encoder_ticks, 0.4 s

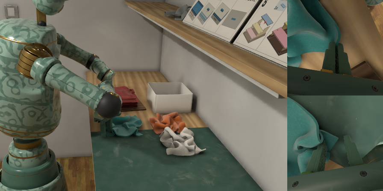R joints 77 33 -99 122 -150 96 -72, 362 -91 20, 5 5 -100, -70 -71 -7, 33. L joints 66 31 -83 118 98 -115 -16, 375 92 31, 0 0 -100, -67 74 0, 3. Torso joints 272. Base. Camera 232 -1400 693, 21 92 -35, 98 -20 5
2925,2423,925,3438,337,3142,1230,33,2800,2397,1109,3390,3158,736,1871,3,272,0,0,2048

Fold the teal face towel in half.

2918,2422,922,3430,332,3134,1230,33,2800,2397,1109,3390,3157,736,1870,0,272,0,0,2048
